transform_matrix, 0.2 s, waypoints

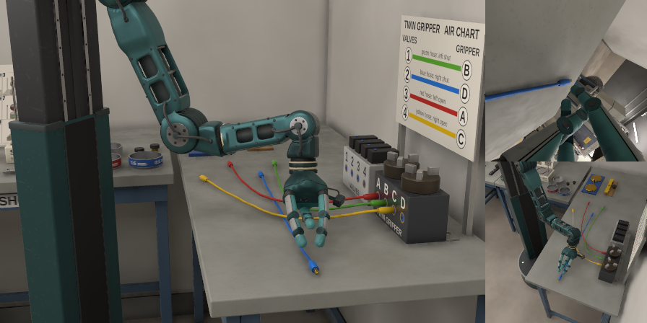R 533 -63 47, 36 -72 -60, 27 -53 80, 31, tips 0 35 135, 16 9 161, -15 9 161. Base. Camera 909 -1158 526, -41 87 -27, 90 43 -1
matrix: 0.894 0.266 0.360 0.533 0.448 -0.534 -0.717 -0.063 0.002 0.802 -0.597 0.047; gripper: 0.031; thumb: 0.000 0.035 0.135; index: 0.016 0.009 0.161; middle: -0.015 0.009 0.161
base: 0.000 0.000 0.000

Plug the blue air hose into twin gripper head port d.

matrix: 0.899 0.261 0.350 0.533 0.437 -0.538 -0.721 -0.063 0.000 0.801 -0.598 0.019; thumb: 0.000 0.036 0.135; middle: -0.016 0.009 0.161
